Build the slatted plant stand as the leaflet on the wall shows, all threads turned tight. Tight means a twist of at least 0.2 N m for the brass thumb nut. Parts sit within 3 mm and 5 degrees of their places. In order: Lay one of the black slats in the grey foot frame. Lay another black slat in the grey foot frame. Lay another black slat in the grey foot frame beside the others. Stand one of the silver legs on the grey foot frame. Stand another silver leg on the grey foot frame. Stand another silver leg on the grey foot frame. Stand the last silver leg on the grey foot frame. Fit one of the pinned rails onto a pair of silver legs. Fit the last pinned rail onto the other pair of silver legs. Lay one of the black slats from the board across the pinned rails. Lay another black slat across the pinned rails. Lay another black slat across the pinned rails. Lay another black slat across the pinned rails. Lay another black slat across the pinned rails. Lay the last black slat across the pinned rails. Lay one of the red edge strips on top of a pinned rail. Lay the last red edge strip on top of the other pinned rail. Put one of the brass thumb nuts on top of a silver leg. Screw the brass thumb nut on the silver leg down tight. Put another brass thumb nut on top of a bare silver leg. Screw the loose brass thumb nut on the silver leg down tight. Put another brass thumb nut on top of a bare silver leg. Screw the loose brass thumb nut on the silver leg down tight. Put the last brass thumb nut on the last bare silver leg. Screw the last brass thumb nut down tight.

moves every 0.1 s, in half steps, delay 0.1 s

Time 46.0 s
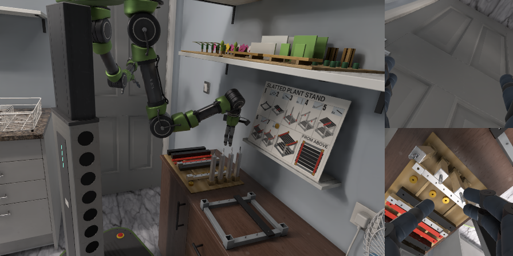C518 R549604536497600498474497403036t500473645i512526646m488525647e468576499 L381585737502588548426533442126t500575645i512426647m488426647e383554638

R457550614502468499500
R458560609504468498500
R459564607504470498500
R458568605504470498500
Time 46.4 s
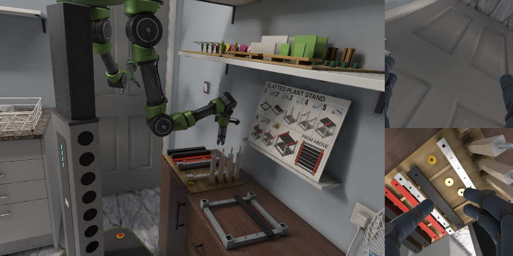C518 R543612554498600497491497400036t500473645i512526646m488525647e467576501 L381585737502588548426533442126t500575645i512426647m488426647e383554638

R456568606504470498500
R453568605504470498500
R451566604504468498500
R450564602504468498500
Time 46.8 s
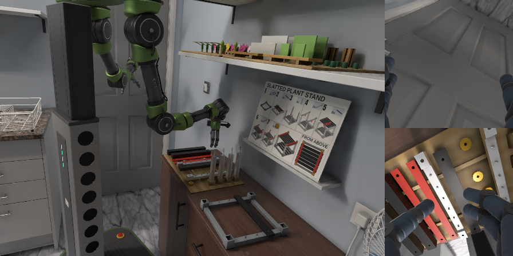C518 R535624573499600498509498400036t500473645i512526646m488525647e467576505 L381585737502588548426533442126t500575645i512426647m488426647e383554638

R450564602504468498500
R448564603503470501500
R449560600503470501500
R452554588504474500500
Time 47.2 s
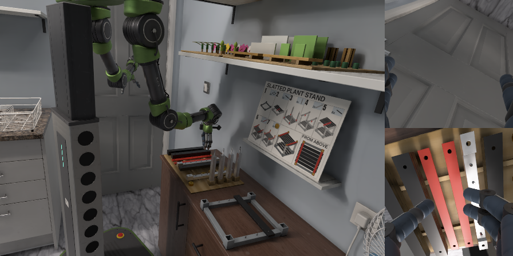C518 R526637593499600499530499404036t500473645i512526646m488525647e471573515 L381585737502588548426533442126t500575645i512426647m488426647e383554638

R460546571504478498500
R473534543
R488522521502492499500
hold
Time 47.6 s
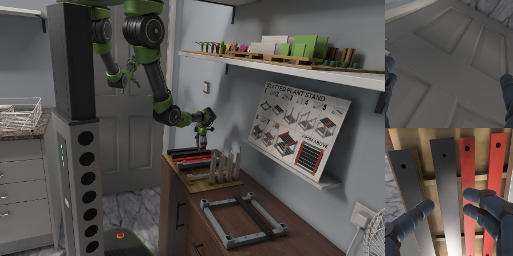C518 R520644603500600499539499408036t500473645i512526646m488525647e473571521 L381585737502588548426533442126t500575645i512426647m488426647e383554638

hold
hold
hold
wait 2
R500500496
